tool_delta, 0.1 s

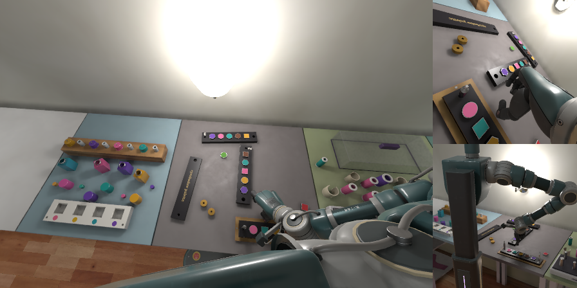R 158 703 147, -3 100 2, -40 -3 92, 22, tips 16 21 107, 17 72 108, 6 44 74, -10 40 66, -22 39 60. Base. Camera 753, 0 85 52, 100 0 0

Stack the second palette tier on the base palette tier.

R489555500493502463500t500500500i500500500m500500499r500500499l500500500 B500500500
